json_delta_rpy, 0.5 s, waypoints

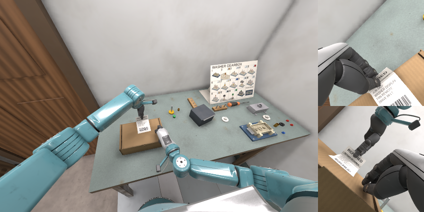R 447 -81 88, 69 12 -71, 70 12 71, 0, tips 13 43 123, 22 51 125, 4 52 125. L 557 -7 118, -24 -1 -97, -97 -3 24, 0, tips 15 -40 124, 21 -49 125, 5 -50 124. Base. Head -12 45. Camera 127 -18 628, 69 -15 -71, -22 -98 0

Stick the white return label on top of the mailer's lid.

{"right": {"position": {"x": 0.1, "y": -0.1, "z": -0.3}, "thumb": {"thumb_x": 1.1, "thumb_y": 1.3, "thumb_z": -0.5}, "index": {"index_x": -0.4, "index_y": -2.3, "index_z": -0.9}, "middle": {"middle_x": 0.1, "middle_y": -0.1, "middle_z": 0.5}}, "left": {"position": {"x": -6.3, "y": 0.8, "z": 11.0}, "rotation": {"roll": 0.0, "pitch": 0.1, "yaw": -0.1}, "thumb": {"thumb_x": 3.0, "thumb_y": -21.0, "thumb_z": -9.0}, "index": {"index_x": -2.0, "index_y": 14.5, "index_z": -6.5}, "middle": {"middle_x": 0.5, "middle_y": 5.7, "middle_z": -3.2}}, "base": {"forward": 0.0, "left": 0.1, "turn_left": 0.0}, "head": {"pan": -0.1, "tilt": 0.0}}
